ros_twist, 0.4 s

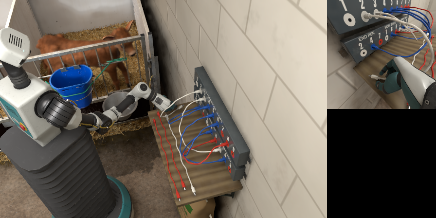R 615 -289 48, 66 -17 -73, -25 -97 0, 10, tips 15 29 124, 15 65 126, 7 44 74, -10 40 66, -21 39 59. Base. Camera -338 -1050 1350, 50 45 -74, 62 -79 -5

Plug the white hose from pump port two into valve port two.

twist: {linear: {x: 0.051, y: -0.052, z: -0.037}, angular: {x: -0.02, y: 0.01, z: 0.00}}
gripper: {position: 0.011}
thumb: {thumb_x: 0.000, thumb_y: 0.000, thumb_z: 0.000}
index: {index_x: 0.000, index_y: 0.000, index_z: 0.000}
middle: {middle_x: 0.000, middle_y: 0.000, middle_z: 0.000}
ring: {ring_x: 0.000, ring_y: 0.000, ring_z: 0.000}
little: {little_x: 0.000, little_y: 0.000, little_z: 0.000}
cmd_vel: {linear: {x: 0.000, y: 0.000}, angular: {z: 0.000}}
